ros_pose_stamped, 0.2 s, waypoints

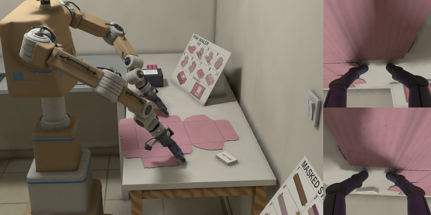R 542 -211 16, 61 6 -79, -10 100 0, 34, tips 0 -25 146, 0 25 147. L 496 242 16, 61 6 -79, -10 100 0, 34, tips 0 26 146, 0 -25 146. Base. Camera 413 -1844 960, 3 91 -41, 100 -4 -1
right_pose: {position: {x: 0.5416, y: -0.2107, z: 0.0162}, orientation: {x: -0.046, y: 0.944, z: 0.015, w: 0.326}}
right_gripper: {position: 0.0336}
right_thumb: {thumb_x: 0.0000, thumb_y: -0.0253, thumb_z: 0.1460}
right_index: {index_x: 0.0000, index_y: 0.0249, index_z: 0.1468}
left_pose: {position: {x: 0.4959, y: 0.2420, z: 0.0161}, orientation: {x: -0.047, y: 0.945, z: 0.016, w: 0.324}}
left_gripper: {position: 0.0338}
left_thumb: {thumb_x: 0.0000, thumb_y: 0.0257, thumb_z: 0.1461}
left_index: {index_x: 0.0000, index_y: -0.0248, index_z: 0.1464}
base: {forward: 0.0000, left: 0.0000, turn_left: 0.000}

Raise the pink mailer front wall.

right_pose: {position: {x: 0.5012, y: -0.2089, z: 0.0118}, orientation: {x: -0.047, y: 0.945, z: 0.017, w: 0.324}}
right_gripper: {position: 0.0344}
right_index: {index_x: 0.0000, index_y: 0.0252, index_z: 0.1469}
left_pose: {position: {x: 0.4652, y: 0.2359, z: 0.0119}, orientation: {x: -0.046, y: 0.946, z: 0.016, w: 0.322}}
left_gripper: {position: 0.0340}
left_thumb: {thumb_x: 0.0000, thumb_y: 0.0265, thumb_z: 0.1455}
left_index: {index_x: 0.0000, index_y: -0.0250, index_z: 0.1465}
base: {forward: 0.0000, left: -0.0001, turn_left: 0.000}
